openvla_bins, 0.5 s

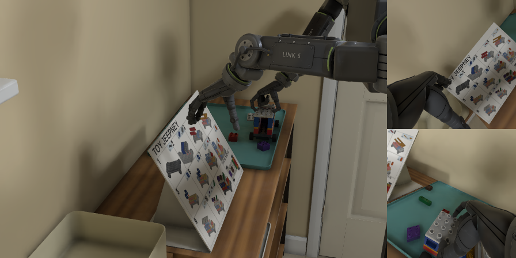R 251 -60 1784, -8 100 4, -98 -9 20, 36, tips 16 6 94, 15 73 95, 5 37 53, -8 36 47, -18 35 43. L 50 -16 1129, 1 91 41, 88 19 -44, 81, tips 13 10 103, 18 -89 104, 3 -90 105, -11 -90 102, -24 -88 86. Base. Camera 1570, -1 -91 -41

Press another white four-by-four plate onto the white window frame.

127 101 134 134 127 126 128 127 125 131 127 131 130 128 128 132 128 128 130 128 126 130 128 128 129 128 128 128 255 128 128 128 128 128 128 128 128 128 128 128 128 128 128 128 128 128 128
